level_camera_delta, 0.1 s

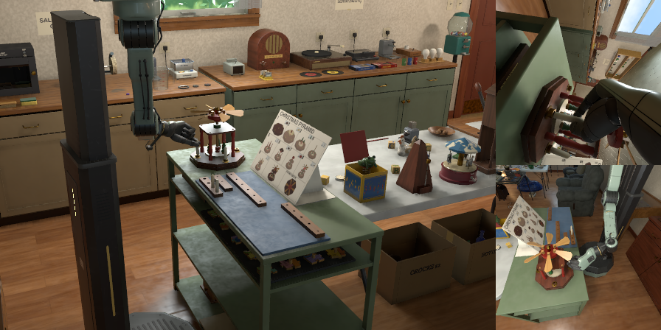R -228 870 2378, 88 46 -8, 12 -5 99, 0, tips 20 43 148, 22 70 150, 8 54 76, -14 51 67. Base. Camera 1772, 0 38 92, 100 -1 0

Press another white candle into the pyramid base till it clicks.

R500502500500500500499t501510497i502490497m500499501r500500500 B500500500
